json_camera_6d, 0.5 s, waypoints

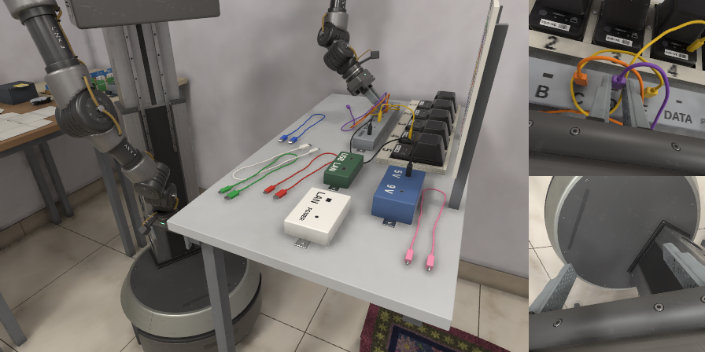R -302 210 1159, -1 76 65, -94 -22 25, 110. L 375 -230 1138, 66 75 2, -49 44 -75, 15. Base. Camera 1239, -4 -87 -48
{"right": {"position": [-0.302, 0.210, 1.159], "rotation": [-0.332, 0.612, -0.718, -0.943, -0.220, 0.248], "gripper": 0.110}, "left": {"position": [0.375, -0.230, 1.138], "rotation": [0.576, -0.486, -0.658, -0.486, 0.444, -0.753], "gripper": 0.015}, "base": [0.000, 0.000, 0.000]}

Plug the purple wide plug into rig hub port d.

{"right": {"position": [-0.303, 0.210, 1.159], "rotation": [-0.331, 0.613, -0.717, -0.943, -0.220, 0.248], "gripper": 0.110}, "left": {"position": [0.319, -0.292, 1.104], "rotation": [0.797, -0.369, -0.478, -0.354, 0.356, -0.865], "gripper": 0.000}, "base": [0.000, 0.000, 0.000]}
